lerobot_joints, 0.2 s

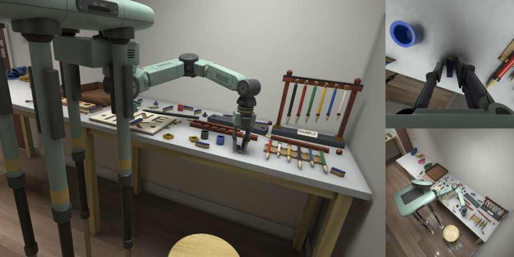R joints 10 103 95 103 78 83 -145, 466 -443 830, 0 0 -100, 55 -84 0, 30. Torso joints 618. Base. Camera -440 -729 1243, 81 47 -36, 52 -85 8
{"j1.pos": 10.3, "j2.pos": 103.1, "j3.pos": 94.8, "j4.pos": 102.6, "j5.pos": 78.2, "j6.pos": 82.5, "j7.pos": -144.9, "grip.pos": 25, "t1.pos": 618.1, "forward.pos": 0.0, "left.pos": 0.0, "turn_left.pos": 0.0}

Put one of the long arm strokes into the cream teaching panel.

{"j1.pos": 10.2, "j2.pos": 103.1, "j3.pos": 94.9, "j4.pos": 102.6, "j5.pos": 78.2, "j6.pos": 82.5, "j7.pos": -144.9, "grip.pos": 0, "t1.pos": 618.1, "forward.pos": -0.1, "left.pos": 0.1, "turn_left.pos": 0.0}
